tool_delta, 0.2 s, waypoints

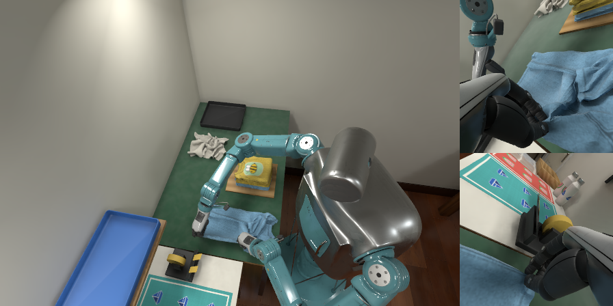R -188 1142 436, -5 100 -8, -56 -9 -82, 0, tips 16 42 122, 22 54 124, 4 53 123. L 20 1108 358, 1 100 -1, 75 -1 -66, 0, tips 16 -42 122, 21 -56 124, 4 -55 124. Base. Camera 1195, -4 78 62, 100 5 0

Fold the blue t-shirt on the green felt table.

R498495497497500498500t501509497i499493497m500500500 L512494494499500508500t501491496i499508497m500502499 B500500500
